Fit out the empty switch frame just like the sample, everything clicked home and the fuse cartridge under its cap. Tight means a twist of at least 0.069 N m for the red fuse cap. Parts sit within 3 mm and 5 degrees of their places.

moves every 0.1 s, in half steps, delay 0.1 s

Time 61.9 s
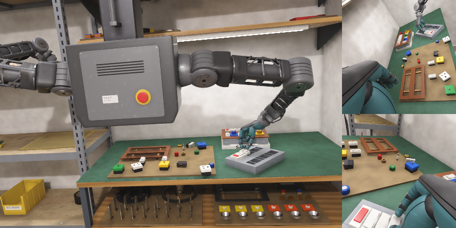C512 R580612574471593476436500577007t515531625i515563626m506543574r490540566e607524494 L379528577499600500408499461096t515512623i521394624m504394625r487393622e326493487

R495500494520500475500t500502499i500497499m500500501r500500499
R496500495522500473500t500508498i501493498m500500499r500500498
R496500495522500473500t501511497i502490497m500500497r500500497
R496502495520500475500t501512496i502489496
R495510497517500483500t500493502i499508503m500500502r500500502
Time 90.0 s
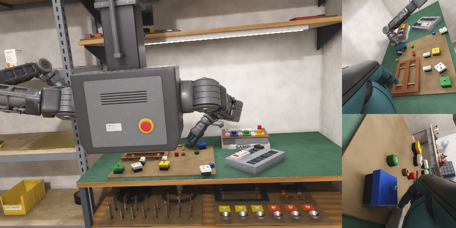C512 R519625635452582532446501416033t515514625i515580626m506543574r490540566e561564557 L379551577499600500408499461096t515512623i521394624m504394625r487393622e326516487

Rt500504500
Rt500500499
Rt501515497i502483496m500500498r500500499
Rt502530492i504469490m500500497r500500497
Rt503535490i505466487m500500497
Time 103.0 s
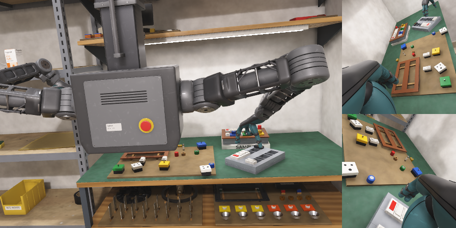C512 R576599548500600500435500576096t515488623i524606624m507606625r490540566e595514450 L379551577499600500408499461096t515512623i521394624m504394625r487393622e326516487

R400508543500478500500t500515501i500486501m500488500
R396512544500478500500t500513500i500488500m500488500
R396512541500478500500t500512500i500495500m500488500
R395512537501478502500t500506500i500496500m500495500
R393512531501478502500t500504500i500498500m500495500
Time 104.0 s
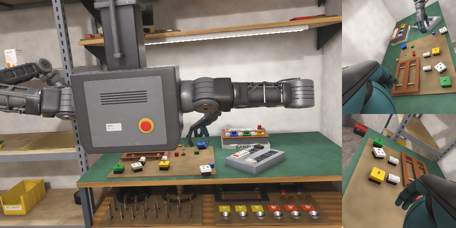C512 R521603566500600500411500545056t515512624i523583626m506584625r490540566e607543495 L379551577499600500408499461096t515512623i521394624m504394625r487393622e326516487

R389510492501480502500i500501500
R389510490500480500500
R393512491500482500500t500499500
R404514492501484502500
R425520493501488502500
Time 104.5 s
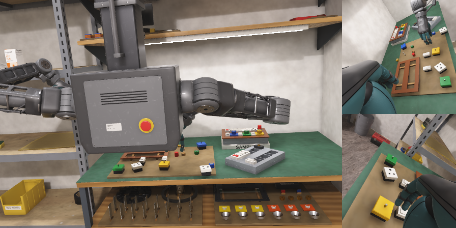C512 R492606565500600500404500528057t515511624i524583626m506583625r490540566e597562521 L379551577499600500408499461096t515512623i521394624m504394625r487393622e326516487

R458532494500492500500
R486534496
R499522498
hold
hold
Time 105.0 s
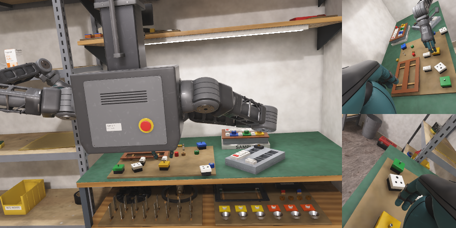C512 R482613564500600500403500522057t515511624i524583626m506583625r490540566e589570528 L379551577499600500408499461096t515512623i521394624m504394625r487393622e326516487

hold
R503518500
R501536502501498502500
R500542500
R500536500
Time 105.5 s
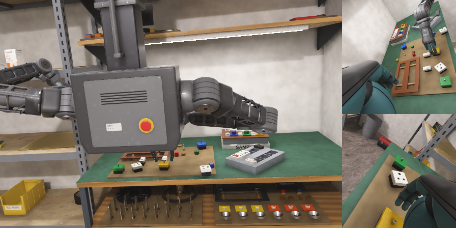C512 R482618564500600501402499522057t515511624i524583626m506583625r490540566e589571527 L379551577499600500408499461096t515512623i521394624m504394625r487393622e326516487

R501522502
R500508500
hold
Rt500506500i500494500m500494500
Rt500504500i500498500m500498500r500500499
Rt501518498i499492499m500492498r500500498
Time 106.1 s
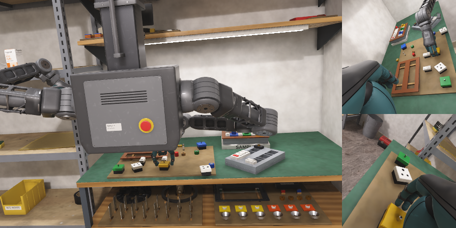C512 R482621564499600501402499522055t515512624i524582626m506582625r490540566e589573526 L379551577499600500408499461096t515512623i521394624m504394625r487393622e326516487

Rt500504500i500495500m500495500r500499500
Rt500503500i500495500
Rt500507499i500496500m500497500r500500501
Rt502525494i499490498m499491497r500501498
Rt504539486i498482496m499484494r500500497
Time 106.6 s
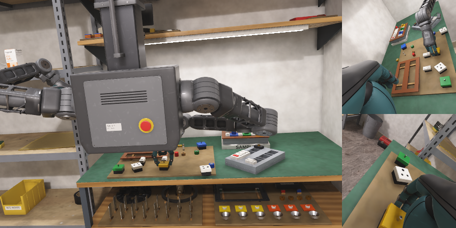C512 R482621564499600501402499522042t515519624i524576626m507576625r490540566e589573526 L379551577499600500408499461096t515512623i521394624m504394625r487393622e326516487

R500496500t504539485i498480495m499482494r500500497
R500476500i498479495m500481494r500500497
R504454502t504536487r500500497e508476512
R525436505500502500500t503532489i499481496m500483495r500500497
R552434506500508500500t502528492i499484497m499486496r500500497
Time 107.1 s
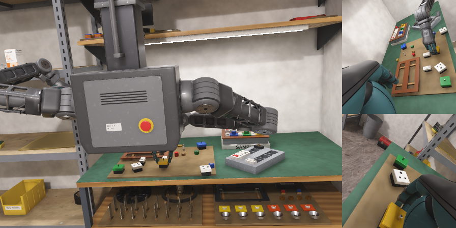C512 R483615564499600501402499522039t515522624i523576625m507576625r490540561e591568526 L379551577499600500408499461096t515512623i521394624m504394625r487393622e326516487

R582456507498512501500t502523494i499487498m499488497r500501497
R601482508498514501500t501519495i499489498m499490498r500501497
R613496509499516498500t501517496i499491498m500492498
R613496509500518500500t501515497r500501498
R611496510500516500500t501517496
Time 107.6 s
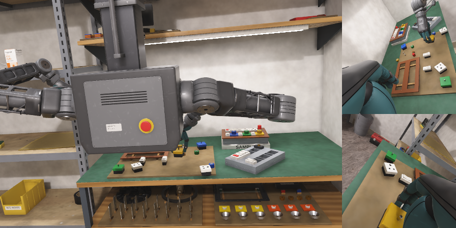C512 R504607566499600501405499532040t515521624i523576625m506576625r490541557e602556510 L379551577499600500408499461096t515512623i521394624m504394625r487393622e326516487

R613498512500516500500t502523494i499488498m500490497r500502499
R614498511500516500500t502526493i499487498m500488497
R613496509500516500500t503528492i499486498m499487497
R613496509499516498500m499487496
R611498510499518498500i499486497
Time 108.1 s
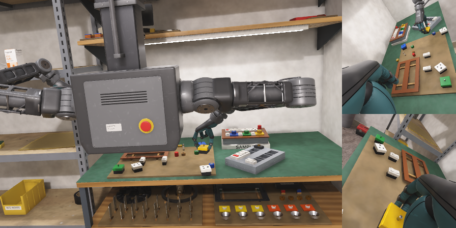C512 R536606568499600501412498547039t515521624i523575625m506576625r490543556e608535485 L379551577499600500408499461096t515512623i521394624m504394625r487393622e326516487

R611498510500518500500t502526492m500488496
R613498509500516500500t502525493i499487497m500489497
R614496511500516500500t502524494i499488498
R613496512502516499500t502523494
R611496510502516499500i499489498m500490497
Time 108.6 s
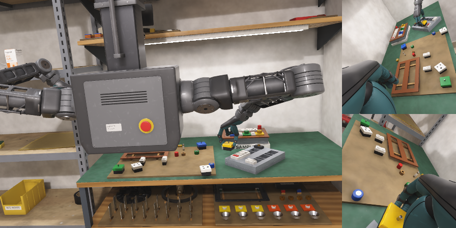C512 R563605570499600501419498559039t515521624i524575625m506575625r490543556e607528477 L379551577499600500408499461096t515512623i521394624m504394625r487393622e326516487

R611498508499516498500t502522495
R613498509499516498500t502521495m500491498
R611498510500516500500m499491498
R608496510500516500500i499490498
R604498508500516500500
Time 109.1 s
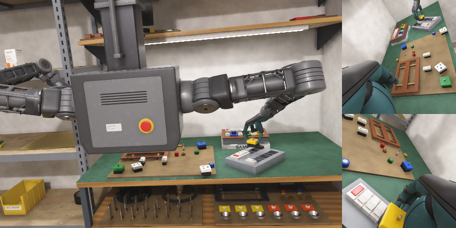C512 R596604573499600502430498571040t515521624i524575625m506576625r490543556e606526474 L379551577499600500408499461096t515512623i521394624m504394625r487393622e326516487

R586510508502512499500
R562524505500510497500t502523494i499488498m500489497
R531538502t502524494
R511540501
R502526499
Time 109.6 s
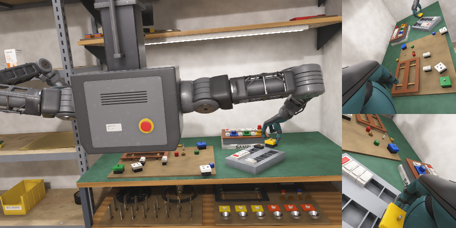C512 R613609574500600502436498577039t515521624i524576625m506576625r490543556e607529477 L379551577499600500408499461096t515512623i521394624m504394625r487393622e326516487

R500510500
hold
hold
hold
hold
R502508496
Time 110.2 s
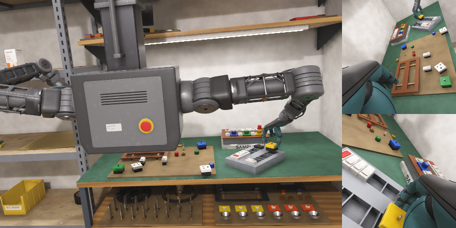C512 R613612574500600502436499577039t515521624i524576625m507576625r490543556e607530478 L379551577499600500408499461096t515512623i521394624m504394625r487393622e326516487

R502516493503502500500
R500516494
R500514497
R500518500
R500522500
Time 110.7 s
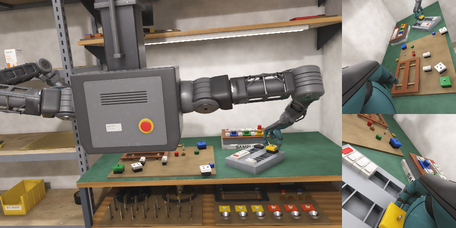C512 R613616573500600503437498577039t515521624i524576625m507576625r490543556e607531478 L379551577499600500408499461096t515512623i521394624m504394625r487393622e326516487

R500516500
R500506500
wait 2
R500500500
R500502500t502517496i499491499m500492498
Rt501506499i500497499m500497499
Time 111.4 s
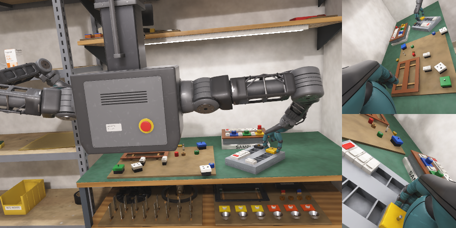C512 R613618573500600503437498577039t515521624i524576625m507576625r490543556e607531479 L379551577499600500408499461096t515512623i521394624m504394625r487393622e326516487

Rt500499500i500501500m500501500
Rt500497500i500503500m500503500
Rt500495500i500505500m500505500
Rt500492500i500506500m500506500r500498504
Rt500494500i500502500m500502500r500499505
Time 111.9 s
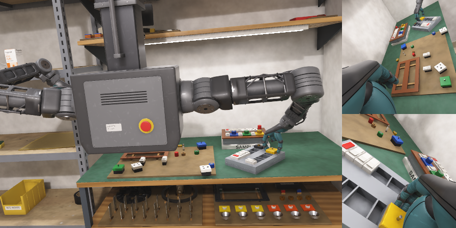C512 R613619573500600503437498577046t515518624i524579625m507579625r490543556e607531479 L379551577499600500408499461096t515512623i521394624m504394625r487393622e326516487

Rt500497500r500499505
Rr500499506
hold
R500498500r500499504
R500492500
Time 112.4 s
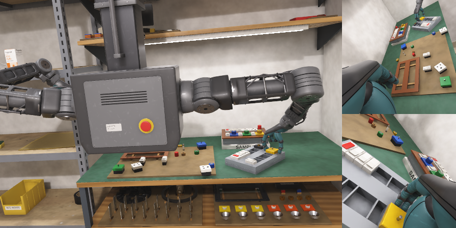C512 R613619573500600503437498577054t515512624i524581625m507581625r490541564e607531479 L379551577499600500408499461096t515512623i521394624m504394625r487393622e326516487

R500484500
R500482500
R500484500
R498488501
R498492501498500501500t500506500i500494500m500494500
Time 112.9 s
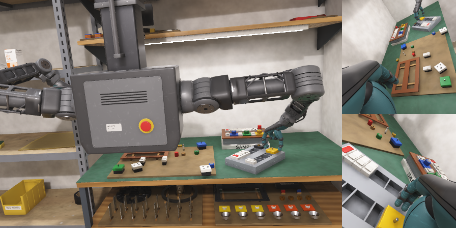C512 R613615573500600503437498577054t515512624i524581625m507581625r490541566e607530478 L379551577499600500408499461096t515512623i521394624m504394625r487393622e326516487

R498496501t500512500i500488500m500488500
R500498503497500500500t500512500i500488500m500488500
Rt500511500i500488500m500488500
R498500501t500510500i500494500m500495500
R498502501498500501500t500503500i500494500m500495500
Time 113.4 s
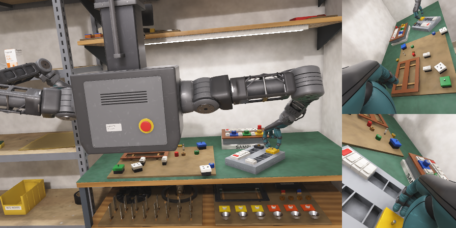C512 R613614574500600501437499577029t515524624i524568626m507568625r490541566e607530478 L379551577499600500408499461096t515512623i521394624m504394625r487393622e326516487

R498504501t500504500
R500512500t500503499i500497499m499497499
R499520496499500498500t501513497i499493498m499494498r500500498
R498524494t500503499i500498499m500498499r500499500
R494534492t500507498i499497499m500497499r500500498
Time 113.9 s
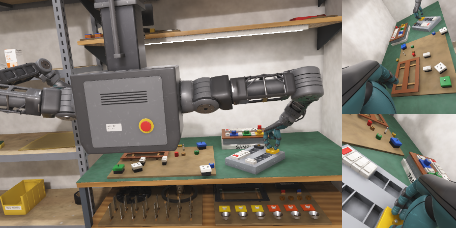C512 R613615573500600500437500578012t516533624i523560624m506560624r490541565e607531479 L379551577499600500408499461096t515512623i521394624m504394625r487393622e326516487

R489542491t500512497i499495499m500496499r500500497
R488550486t500512497i499496499m500496499
R487550488t500513497i499495499m500497499r500500497
Rt500511497i499496499r500500497
Rt500509498i499496499m500501500
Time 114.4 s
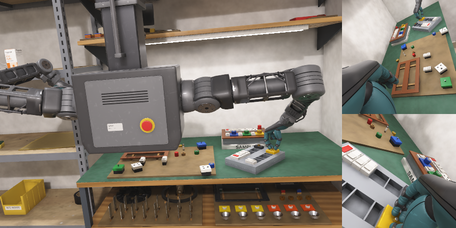C512 R614616573500600501437499578009t516534623i523560624m506556623r490540561e607530479 L380551577499600500408500461096t515512623i521394624m504394625r487393622e326516487

Rt499507499i500497500m500502501r500501497
R487548490t499506499i500498500
R488536492t499503499i500499500m500503501r500500501
R489520496t499498501i500503501m500506502r500499505
R492508499t499495501i500506501m500508501r500499506
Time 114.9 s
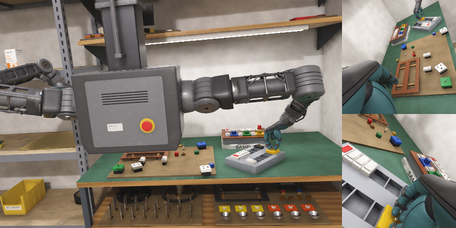C512 R614616573500600501437500578010t517534623i523560624m506558624r490541558e607531479 L379551577499600500408500461096t515512623i521394624m504394625r487393622e326516487

R494496502t499494501i501507501m500506501r500500506
R497476503t499493501i501507501m500505501
R495456507r500500502
R474452519500506500500t500499500i500500501
R446462535500512500500t500495500i500505500m500506500
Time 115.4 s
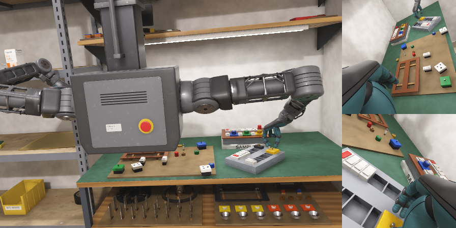C512 R612611574500600500437500577025t515527624i524567625m506566625r490540566e607530478 L379551577499600500408499461096t515512623i521394624m504394625r487393622e326516487

R422480548500514500500t500484500i500516500m500517500
R412494554500516500500
R409502557501516502500m500510500
R409502557501516502500
R409502557500518500500
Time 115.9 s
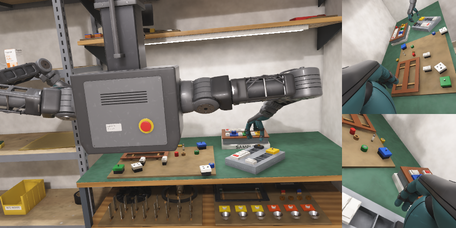C512 R593606586500600500447500585055t515512624i524582625m506582625r490540566e608532482 L379551577499600500408499461096t515512623i521394624m504394625r487393622e326516487

R409502559500518500500
R409502559500518500500
R409502557500518500500e493540566
R409502557502518499500e489540567
R410500558502518499500e484542571
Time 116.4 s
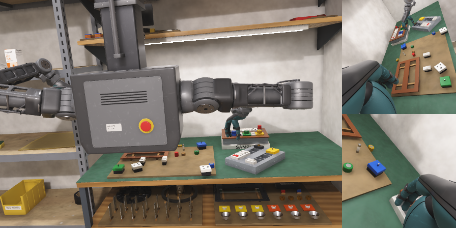C512 R567606603500600500462500593057t515510624i524583625m506583625r490540566e607545499 L379551577499600500408499461096t515512623i521394624m504394625r487393622e326516487

R410504555500518500500
R409500557500518500500
R409502557500516500500
R412502557502516499500
R422508548502514499500
